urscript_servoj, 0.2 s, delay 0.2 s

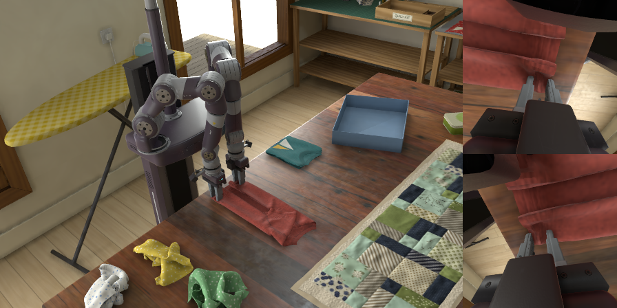R joints -36 35 39 120 -1 -15 -50, 239 -58 16, 0 1 -100, 100 -6 0, 27. L joints -32 15 67 104 4 -6 -65, 240 77 17, 1 0 -100, -100 6 -1, 26. Torso joints 748. Base. Camera 1377 -995 1214, -61 56 -56, 72 69 -9
servoj([-0.6302, 0.6176, 0.6804, 2.0964, -0.0097, -0.2586, -0.8662]) # right
rq_move(182) # right
servoj([-0.5628, 0.2603, 1.1691, 1.8135, 0.0626, -0.1089, -1.1311]) # left
rq_move(185) # left
set_torso([0.748])
set_base([0.000, 0.000, 0.0000])

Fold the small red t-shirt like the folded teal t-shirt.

servoj([-0.6133, 0.6321, 0.6733, 2.0749, -0.0116, -0.2464, -0.8802]) # right
rq_move(211) # right
servoj([-0.5493, 0.2725, 1.1575, 1.7973, 0.0614, -0.0926, -1.1438]) # left
rq_move(212) # left
